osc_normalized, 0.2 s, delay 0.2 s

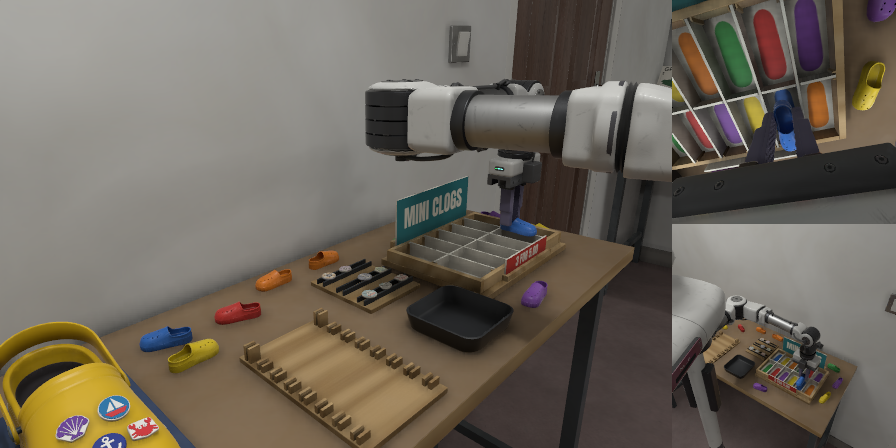R 475 -434 71, 0 0 -100, -37 -93 0, 20. Base. Camera 403 514 385, 40 -85 -33, -91 -41 -3

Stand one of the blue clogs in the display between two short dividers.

[-0.001, 0.003, -0.068, 0.000, 0.000, 0.000, 1.00, 0.000, 0.000, 0.000]
